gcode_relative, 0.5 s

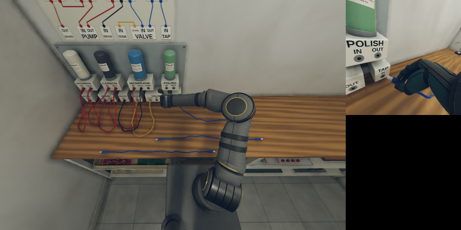R 566 141 989, 48 21 -85, 49 -87 6, 9, tips 14 28 104, 20 49 105, 6 51 105. Base. Head 0 52. Camera 15 159 1538, 61 0 -79, 0 -100 0

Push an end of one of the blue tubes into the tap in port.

G91 G1 X10.8 Y-19.2 Z-1.7 A2.6 B1.0 C-20.5 S0.0
